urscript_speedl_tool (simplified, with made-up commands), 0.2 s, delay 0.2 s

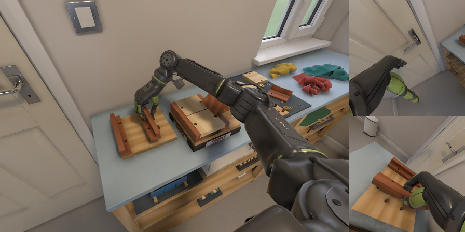R -104 429 460, -3 100 -3, -90 -4 -43, 13, tips 15 32 124, 23 61 125, 7 61 125, -10 42 56, -22 42 51. L -499 195 178, 0 100 0, 45 0 -89, 96, tips 15 12 123, 21 -106 124, 4 -106 125, -13 -107 122, -28 -104 102. Base. Camera 512, 0 69 73, 100 0 0

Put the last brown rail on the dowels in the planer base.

right: speedl(in_tool([-0.002, -0.002, 0.005, 0.00, 0.00, 0.00]), a=5)
right: rq_move(255)
right: set_thumb([0.000, 0.000, 0.000])
right: set_index([0.000, 0.000, 0.000])
right: set_middle([0.000, 0.000, 0.000])
right: set_ring([0.000, 0.000, 0.000])
right: set_little([0.000, 0.000, 0.000])
left: speedl(in_tool([0.000, 0.000, 0.000, 0.00, 0.00, 0.00]), a=5)
left: rq_move(0)
left: set_thumb([0.000, 0.000, 0.000])
left: set_index([0.000, 0.000, 0.000])
left: set_middle([0.000, 0.000, 0.000])
left: set_ring([0.000, 0.000, 0.000])
left: set_little([0.000, 0.000, 0.000])
set_base([0.000, 0.000, 0.00])
